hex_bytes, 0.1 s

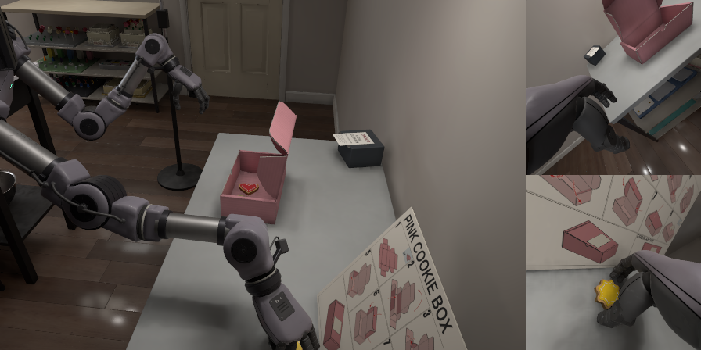R 65 692 455, 0 100 0, 69 0 -72, 67, tips 15 6 124, 24 88 126, 5 88 125, -11 40 66, -27 37 60. L -234 581 1263, 0 100 0, -97 0 22, 70, tips 15 -4 124, 24 -89 125, 5 -89 125, -11 -40 66, -27 -38 59. Base. Camera 1506, 1 56 83, 100 -2 0

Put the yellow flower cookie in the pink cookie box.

8008008008008008005AA7FF8278008007DA8008007DF800800800800800800800800800800800800800467800800800800800800800800800800800800800800800800800800
